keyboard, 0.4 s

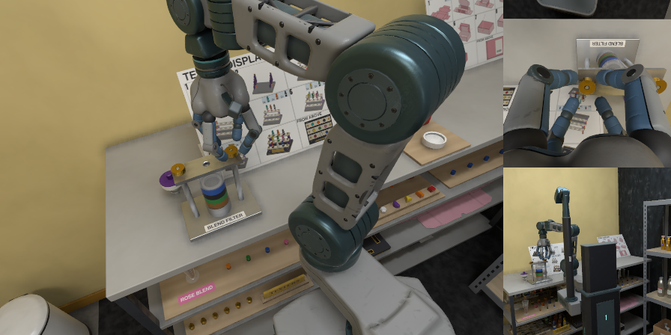R -84 359 448, 0 100 0, -92 0 39, 44, tips 0 -32 158, 32 0 158, 0 31 157, -32 0 157. Base. Camera 553, -7 69 72, 99 11 0

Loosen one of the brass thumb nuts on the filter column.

> f10 x1
